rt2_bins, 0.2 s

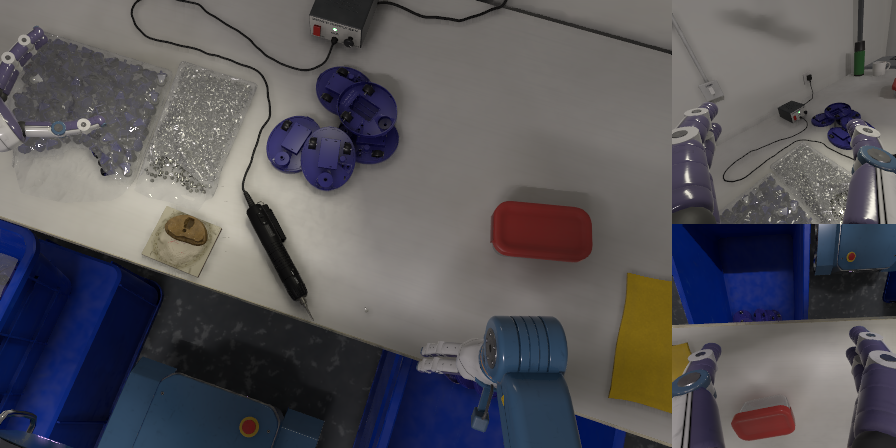R 431 -455 183, -5 -1 -100, -1 100 -1, 126, tips 0 -75 146, 12 74 147, -12 74 147. L 630 239 290, 83 -56 -6, -55 -78 -29, 126, tips 0 75 145, 12 -74 147, -12 -74 147. Camera 313 -287 1062, 29 10 -95, 32 -95 0

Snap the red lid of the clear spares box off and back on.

0 128 128 128 128 130 129 0 128 129 128 128 127 128 128 127 128 127 127 128 128 128 127 0 128 127 128 128 129 128 128 129 128
